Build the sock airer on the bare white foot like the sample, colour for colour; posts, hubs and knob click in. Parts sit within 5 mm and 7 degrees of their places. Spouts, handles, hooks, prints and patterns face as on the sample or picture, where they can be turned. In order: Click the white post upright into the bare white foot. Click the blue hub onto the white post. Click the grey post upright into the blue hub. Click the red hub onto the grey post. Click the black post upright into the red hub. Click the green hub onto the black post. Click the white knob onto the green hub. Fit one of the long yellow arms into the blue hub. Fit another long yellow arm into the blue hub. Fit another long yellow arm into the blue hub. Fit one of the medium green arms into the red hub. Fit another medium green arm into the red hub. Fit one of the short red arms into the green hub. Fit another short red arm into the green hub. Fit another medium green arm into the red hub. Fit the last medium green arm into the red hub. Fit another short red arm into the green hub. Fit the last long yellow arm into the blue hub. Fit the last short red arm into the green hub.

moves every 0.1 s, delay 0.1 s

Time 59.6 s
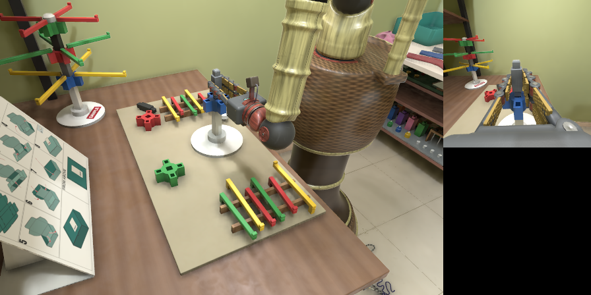C538 R495599455450501586586501550024e550501428

R501504501
R500504501
R500504501
R501505501
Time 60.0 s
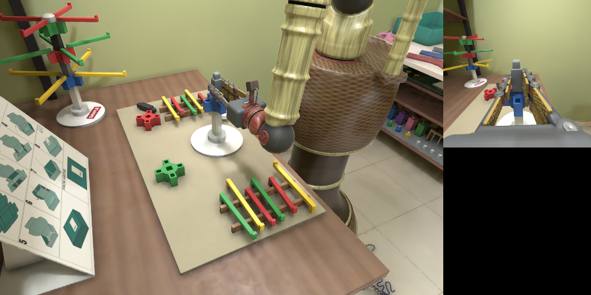C538 R495602455450501587587501550024e550503427

R501504501
R501503501
R501505502
R500506502
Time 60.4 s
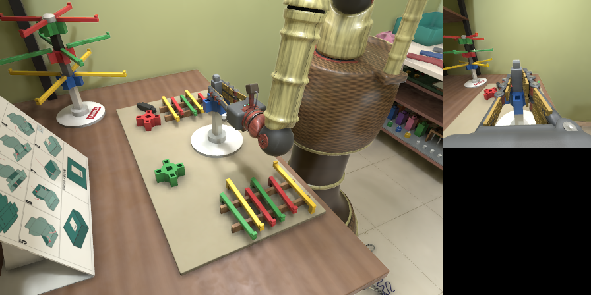C538 R495603455450500587587501550024e549505426

R500508502
R500499501499500499500
hold
hold
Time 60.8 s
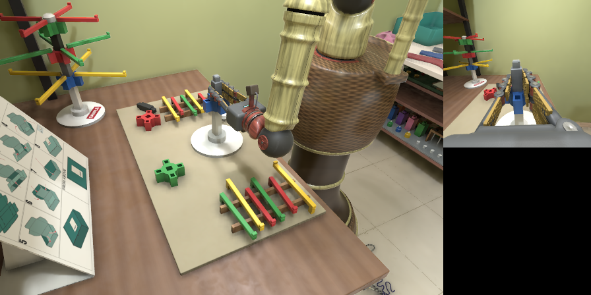C538 R495603455450499587587501550024e549506426

hold
hold
hold
R501498501498499499515
hold
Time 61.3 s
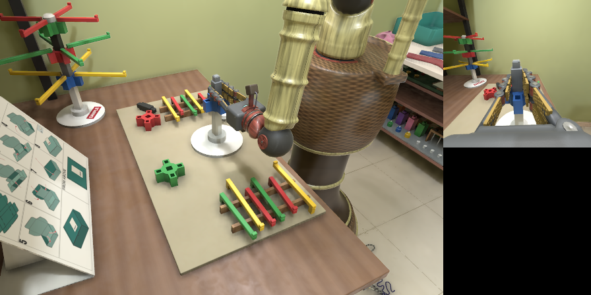C538 R495603455450500587587501550024e549506426

hold
hold
hold
hold
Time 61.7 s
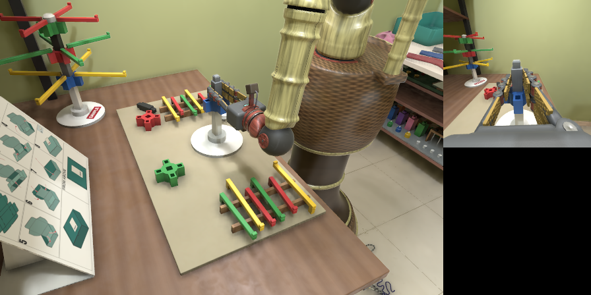C538 R495603455449501586586501551031e550505426

R501498502500500500500
hold
R503497497
R508495489
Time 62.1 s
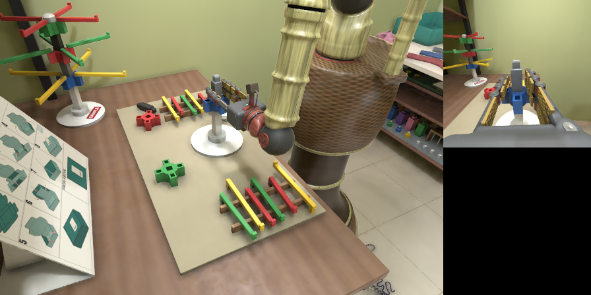C538 R495603455449501586586501551039e550505426

R512491480499501500540
R513487474499502500540
R506486474497504499540
R496489480494508497540
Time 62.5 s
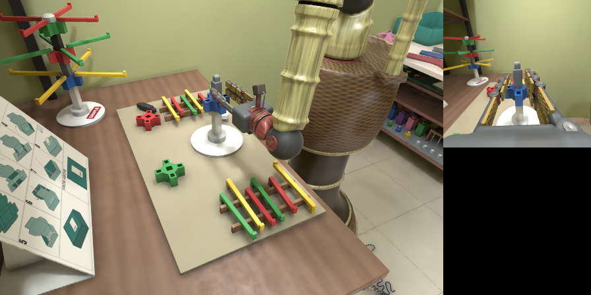C538 R499600446451502587587501549039e554504424

R483493486490514495540
R474497492486519494540
R470500495483522495540
R470503499482524496536
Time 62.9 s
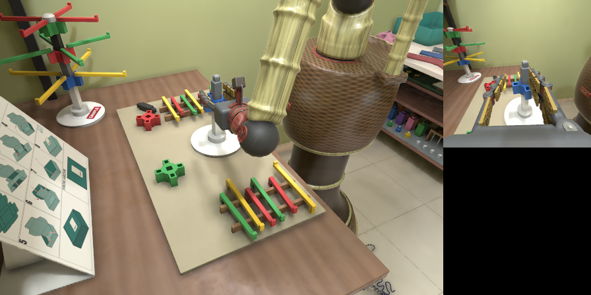C538 R492598440470519594595501530061e549501427

R472505502481525497500
R473507507480525499500
R473508511479525501500
R473509516479525503500
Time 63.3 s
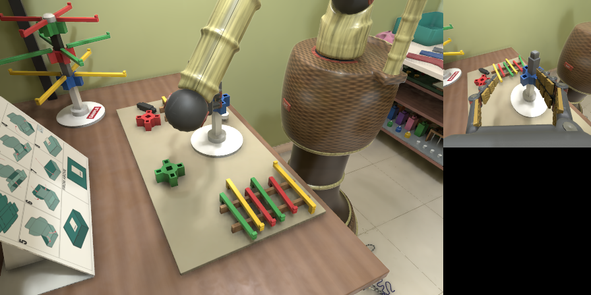C538 R480601441504544590600501495093e534502436

R472510519480526504500
R473511521480526506500
R473513523480526508500
R474513523481526511500
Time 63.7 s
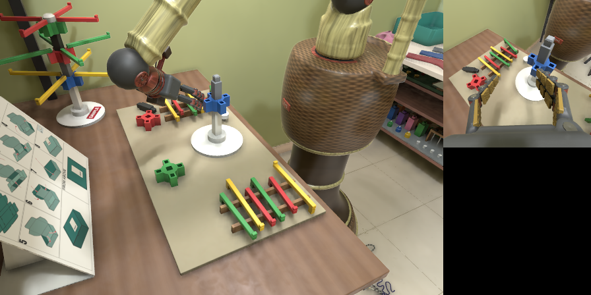C538 R468606448530567568591501459093e521501450

R474515525482527512500
R474516525482527514500
R473516527483528516500
R474516527485528518500
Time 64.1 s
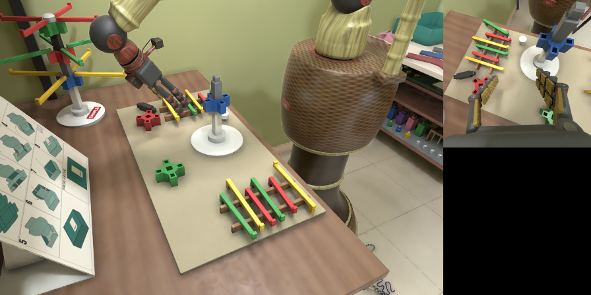C538 R457613457536586535569500428092e513495468

R473517528487528519500
R472519528489528520500
R470521530491527521500
R468525533494526520500
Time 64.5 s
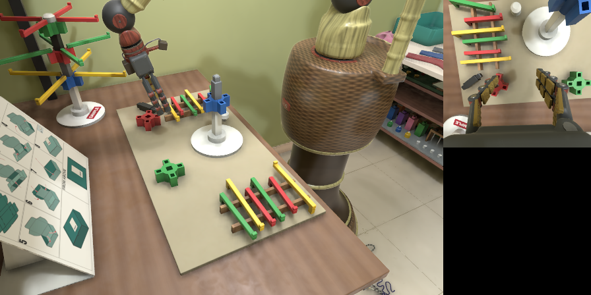C538 R445620468520598507535500406092e512489484

R470525532496521517500
R475524526498514512500
R483520518499507507500
R490515511
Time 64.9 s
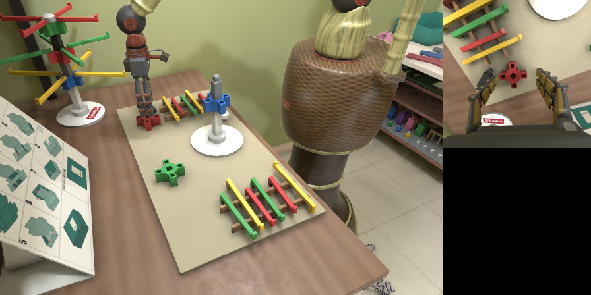C538 R433630480501600499509499400092e510489494

R496510505501500502500
R500505502
R502502501500500501500
hold
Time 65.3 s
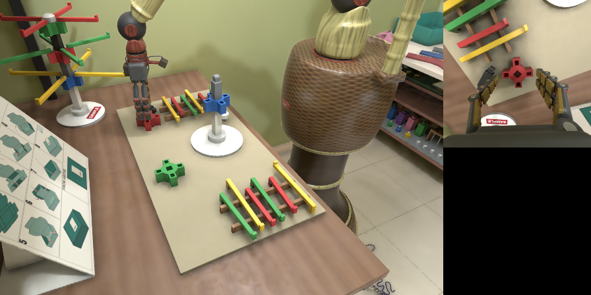C538 R431635482499600500508500400093e508493495

R501499501
hold
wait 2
R501498500
hold
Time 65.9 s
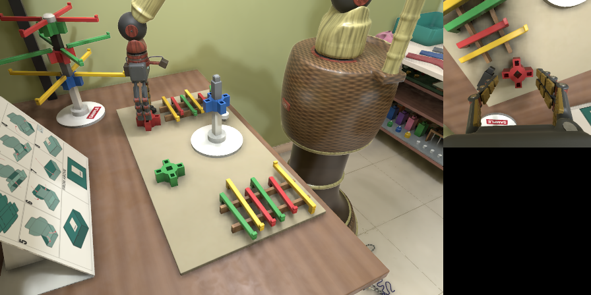C538 R431635482499600499508499400092e508493495

R501498500
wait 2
R501506500500499500500
R501514499501497500500
R502522499
R501522500500499500460
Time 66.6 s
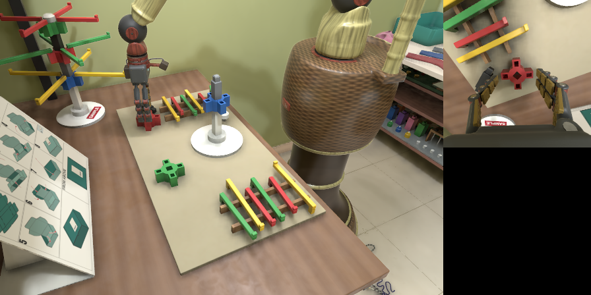C538 R431638482499600500510500400092e507495494

R502520501500500500460
R501513501500500500460
R501505500
hold
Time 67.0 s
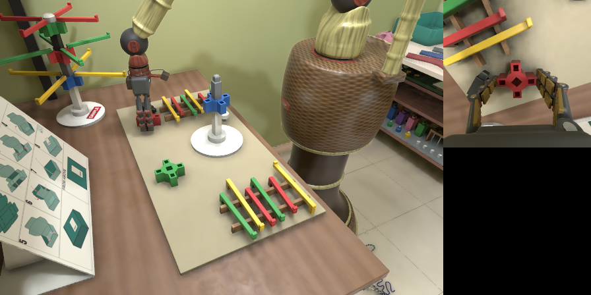C538 R431646481500600500511500401093e504501494

R500498501499500501460
R501499501499500501460
R501499501500500500490
R501499501500500500490
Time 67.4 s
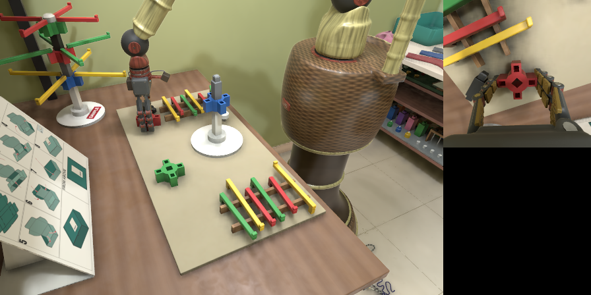C538 R431646481499600500511500401083e504501494

R501499501500500500490
hold
hold
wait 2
R501489501
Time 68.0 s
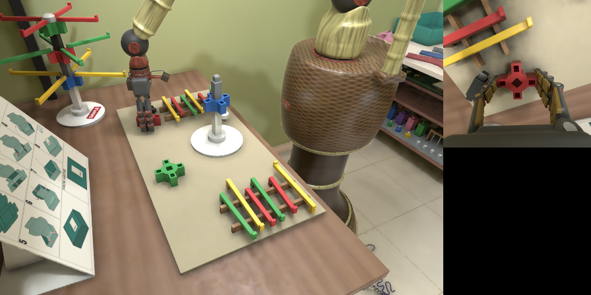C538 R432647481499600500511500401083e504501494

R502478500
R506465498
R515458495500501500500
R525451490500503500500
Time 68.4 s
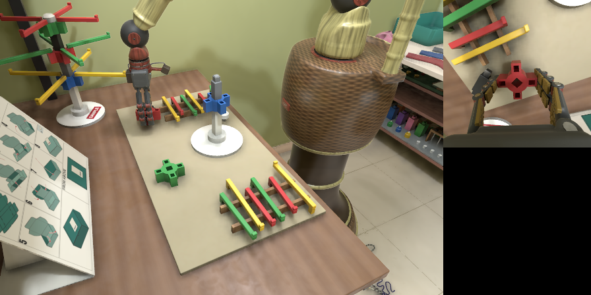C538 R433638481499600500510500401083e507496494

R535446485500505499500
R541446483500507499500
R543446482500509499500
R543447482500509499500
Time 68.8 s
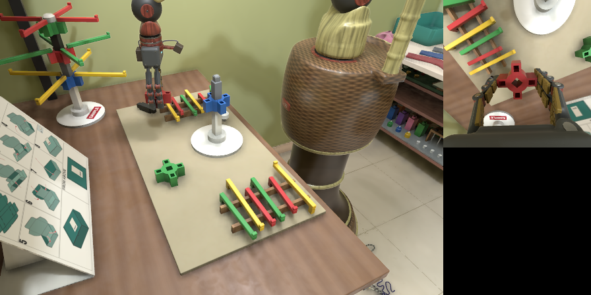C538 R447617475498600500503500400083e520477493

R543447482500509498500
R544448482500510498500
R543448483500510499500
R544450483500509499500
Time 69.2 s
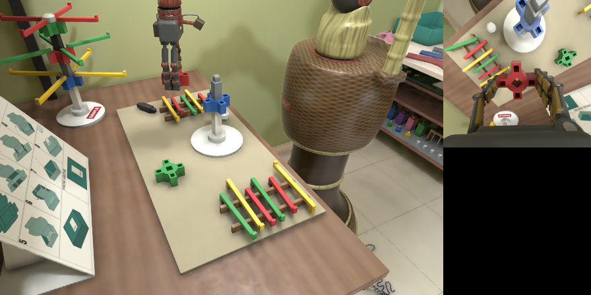C538 R464597467498600500489500401083e539461492

R545454483500509499500
R544466483500508498500
R542479485500506498500
R536494487499504499500
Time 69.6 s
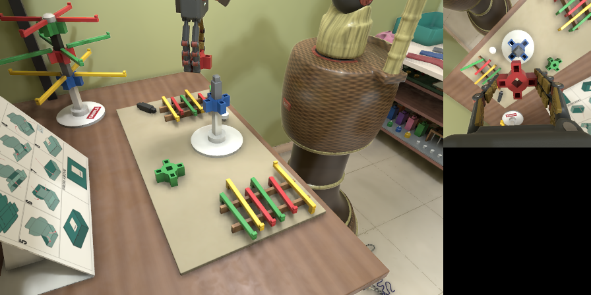C538 R482581460498600500478500402083e558449493

R530503489499503499500
R521509493
R513510497500501499500
R506508499
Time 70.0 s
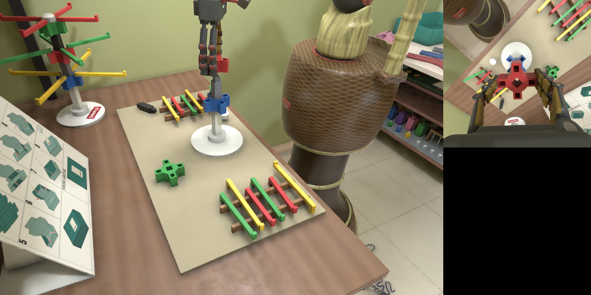C538 R492583456499600500475500403083e565447493

R503504500
R502500501
hold
hold
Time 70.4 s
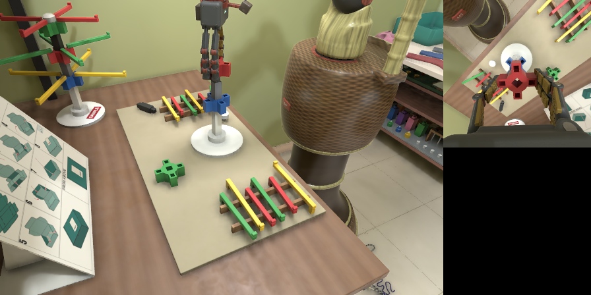C538 R493585456499600500474500403083e565448492

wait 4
R501498502
hold
R500499502
hold
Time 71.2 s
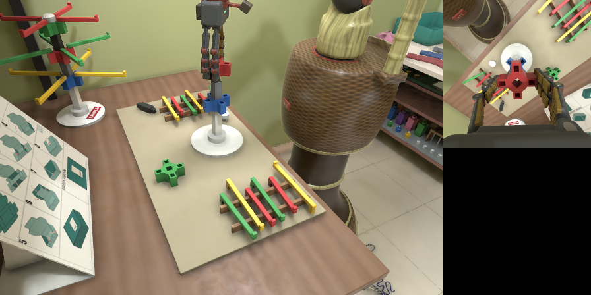C538 R493585456499600500474500403083e565448493

hold
hold
R502499502
R502501503
R502502504
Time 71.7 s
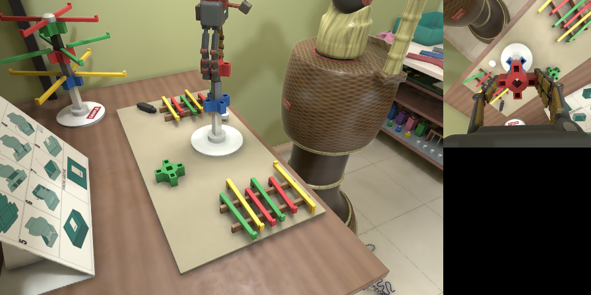C538 R493585456499600500474500403083e564448492

R501501503
R501501502
R501502501
R501503501
